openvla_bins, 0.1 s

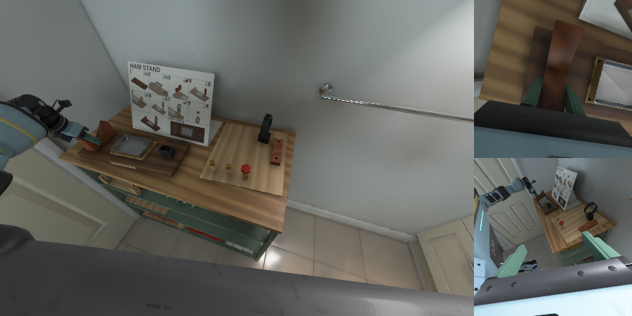R 341 16 193, -78 -6 63, 52 -61 59, 110. L -606 -72 663, 9 34 94, 97 18 -16, 40. Base. Camera 529, 0 -64 -77

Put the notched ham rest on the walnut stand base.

128 128 128 128 128 128 255 128 129 129 128 128 128 69 128 128 128
